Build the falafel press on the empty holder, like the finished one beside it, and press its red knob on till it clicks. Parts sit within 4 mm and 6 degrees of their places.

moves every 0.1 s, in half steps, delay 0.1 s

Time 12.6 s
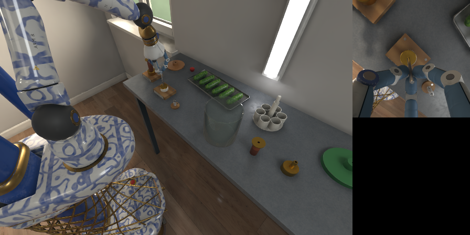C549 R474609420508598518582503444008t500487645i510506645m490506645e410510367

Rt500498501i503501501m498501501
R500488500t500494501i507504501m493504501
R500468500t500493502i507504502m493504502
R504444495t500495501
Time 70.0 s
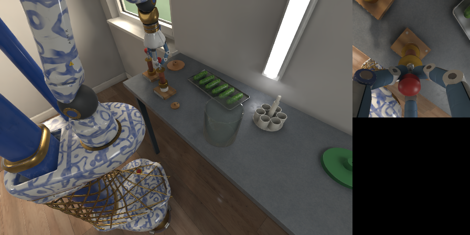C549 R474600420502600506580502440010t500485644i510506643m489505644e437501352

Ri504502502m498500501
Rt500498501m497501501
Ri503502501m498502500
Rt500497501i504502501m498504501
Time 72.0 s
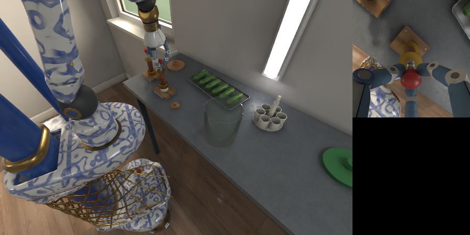C549 R474599420502600503580500440018t500482645i515509645m486508645e438502353

Ri494496497m507497497
Rt500505498m506497497
hold
Rt500504498
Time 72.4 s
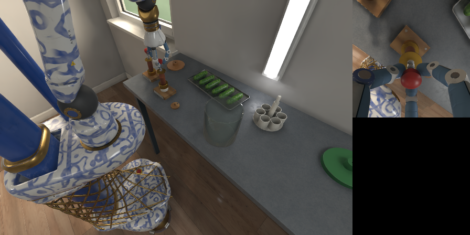C549 R474599420502600503580500440018t500482645i515508646m486508645e438502353

hold
hold
R500504500t500506498m506496497
R500510500t500507497i491495495m508495495
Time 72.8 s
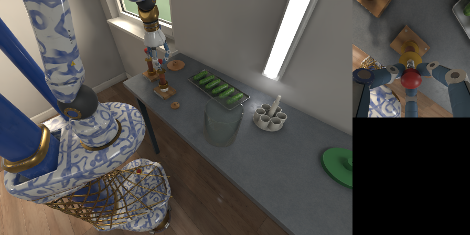C549 R474599420502600503580500440018t500482645i516508645m486508645e438502353

R501514498t500508497i490495495m509494495
R499514497t500506497i491495495m508495496
R498516499t500506497
R500514500t500504498i494497497m505498498
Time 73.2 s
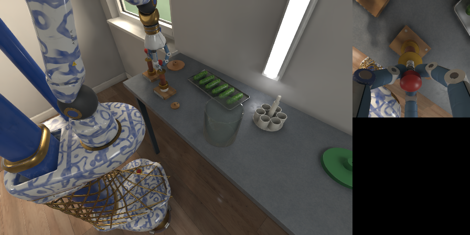C549 R474602420502600503580500440013t500484645i513507644m488506644e440502353

R500508500t500501500i500500501m499501500
R500502500t500499501i502501502m497502502
Rt500498501i503501501
Rt500500501i501500500
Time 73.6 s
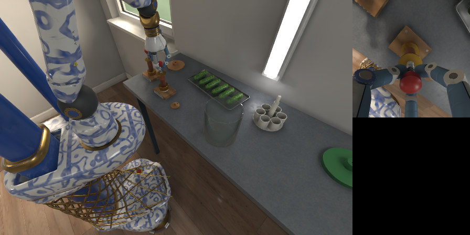C549 R474604420502600503580500440014t500484645i513507645m487507645e441503353

Rt500499501i502501501m498501501
hold
R500498500
R500504500m501500500
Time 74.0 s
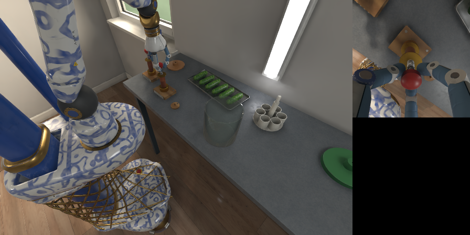C549 R474604420502600503580500440020t500482646i516509646m485509646e441503353

R502508501m501500500
Rm501500500
R500502500t500499500i501500500m499500500
Rt500497500i503501500m496502500
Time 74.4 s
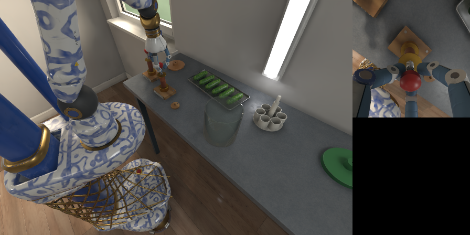C549 R475605420502600503580500440019t500482646i516509646m485509646e442503354

Rt500495500i504502500m495503500
R500500500
Ri502502500
hold
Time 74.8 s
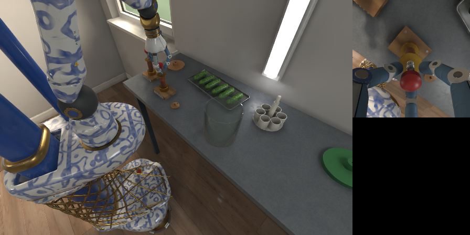C549 R474605420502600503580500440029t500477646i520511646m481511646e442503354

Rt500496500i504503500m496502500
Rt500493500i506504500m493504500
Rm494503500
hold
hold
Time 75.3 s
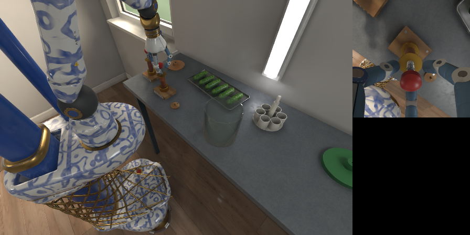C549 R474605420502600503580500440040t500471646i524514646m476514646e442503354

hold
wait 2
R500480500t500497500i503502500m497502500
R500456500
R496428494502500496500
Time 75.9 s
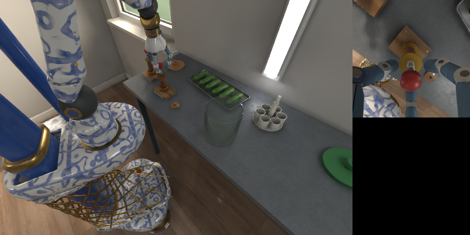C549 R474604420502600503580500440044t500470646i526515646m474515647e441503354

R492412488506500496500
R482414475513500490500
R475430466519500484500
R474452468519500484500
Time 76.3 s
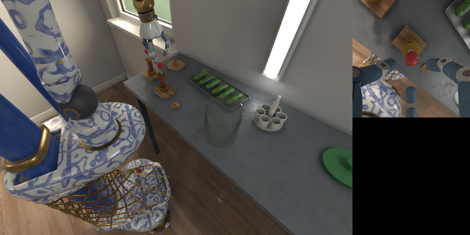C549 R473588418506599508580500440050t500467646i529517646m471517647e421499352

R481468477513500488500e398516501
R494484489506500496500e452510502
hold
hold
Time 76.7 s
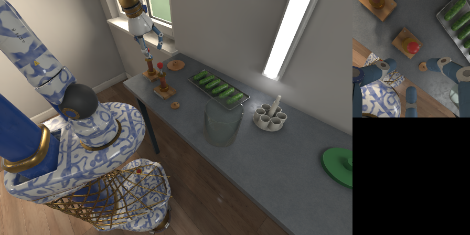C549 R469580413515597519580500439050t500467646i529517646m471517647e397502352

R501500498500500500500
hold
R500500500
hold
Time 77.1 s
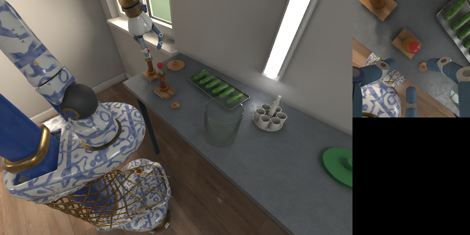C549 R469580413515597519580500439050t500467646i529517646m471517647e397502352

hold
hold
hold
hold
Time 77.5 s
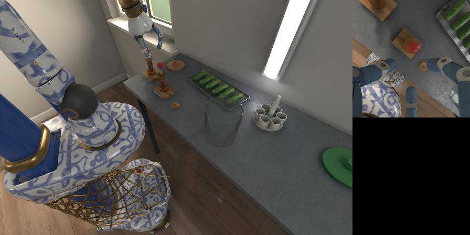C549 R469580413515597519580500439050t500467646i529517646m471517647e397502352

hold
hold
hold
hold
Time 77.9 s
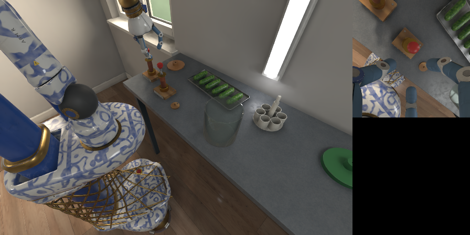C549 R469580413515597519580500439050t500467646i529517646m471517647e397502352

hold
hold
hold
hold
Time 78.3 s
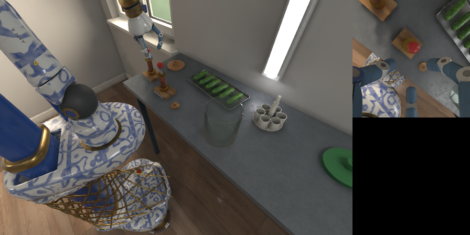C549 R469580413515597519580500439050t500467646i529517646m471517647e397502352

done
